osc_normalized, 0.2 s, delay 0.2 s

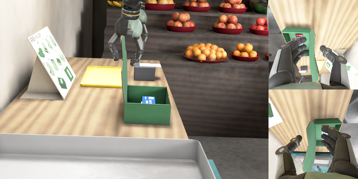R 685 -174 1034, 10 21 -97, -99 0 -10, 56, tips 0 -42 145, 23 31 147, 0 31 147, -23 31 147. L 699 178 1038, 9 -20 -97, 100 1 9, 39, tips 0 29 145, 23 -28 147, 0 -28 147, -23 -28 147. Base. Camera 635 1555 1309, 2 -96 -27, -100 -3 4

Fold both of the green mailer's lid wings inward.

[-0.003, -0.007, 0.000, 0.000, 0.000, 0.000, 0.31, 0.000, -0.013, 0.000, 0.000, -0.011, 0.000, 0.000, -0.011, 0.000, 0.000, -0.011, 0.000, -0.003, -0.006, 0.003, 0.000, 0.000, 0.000, 0.37, 0.000, 0.000, 0.000, 0.000, 0.000, 0.000, 0.000, 0.000, 0.000, 0.000, 0.000, 0.000, 0.000, 0.000, 0.000]
